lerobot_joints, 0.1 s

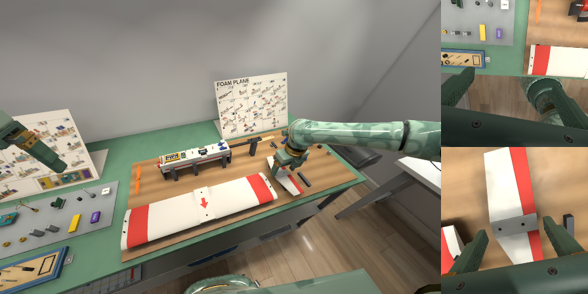R joints 92 57 -109 102 105 -80 59, 461 -315 59, 0 0 -100, 17 -98 0, 80. L joints 138 74 -109 122 154 -126 93, 365 342 330, 0 0 -100, 0 -100 0, 110. Torso joints 328. Base. Head -8 46. Camera 150 -11 565, 69 -10 -72, -14 -99 0
{"right_j1.pos": 92.0, "right_j2.pos": 57.1, "right_j3.pos": -108.8, "right_j4.pos": 101.6, "right_j5.pos": 104.7, "right_j6.pos": -80.1, "right_j7.pos": 59.4, "right_grip.pos": 73, "left_j1.pos": 138.2, "left_j2.pos": 74.0, "left_j3.pos": -109.4, "left_j4.pos": 122.3, "left_j5.pos": 154.3, "left_j6.pos": -125.8, "left_j7.pos": 92.9, "left_grip.pos": 100, "t1.pos": 327.6, "forward.pos": 0.0, "left.pos": 0.0, "turn_left.pos": 0.0, "pan.pos": -7.9, "tilt.pos": 46.1}

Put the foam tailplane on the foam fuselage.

{"right_j1.pos": 90.0, "right_j2.pos": 56.4, "right_j3.pos": -108.8, "right_j4.pos": 100.4, "right_j5.pos": 102.8, "right_j6.pos": -78.0, "right_j7.pos": 58.7, "right_grip.pos": 73, "left_j1.pos": 138.1, "left_j2.pos": 74.0, "left_j3.pos": -109.4, "left_j4.pos": 122.3, "left_j5.pos": 154.3, "left_j6.pos": -125.8, "left_j7.pos": 92.9, "left_grip.pos": 100, "t1.pos": 327.6, "forward.pos": 0.0, "left.pos": -0.2, "turn_left.pos": 0.0, "pan.pos": -7.9, "tilt.pos": 46.2}
